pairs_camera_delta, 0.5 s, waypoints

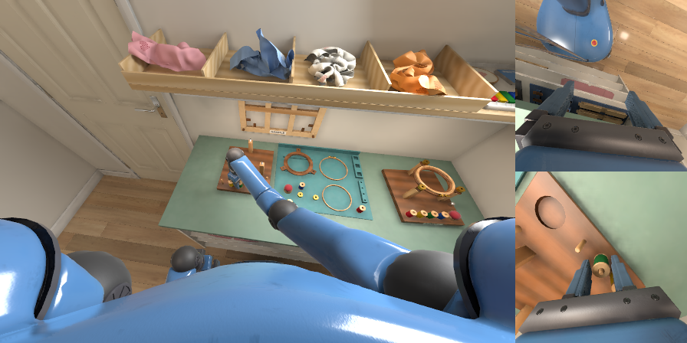R -92 62 901, 0 55 83, -62 65 -43, 37. L -212 381 693, 0 55 84, -100 0 0, 94. Base. Camera 1665, 0 -55 -84

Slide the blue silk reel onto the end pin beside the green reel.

R: position x=+12 y=-18 z=-29 rotation rx=+0.1 ry=+0.0 rz=+0.0 grip=+5 | L: position x=+0 y=+1 z=+1 | base forward=-1 left=+0 turn_left=+0.0
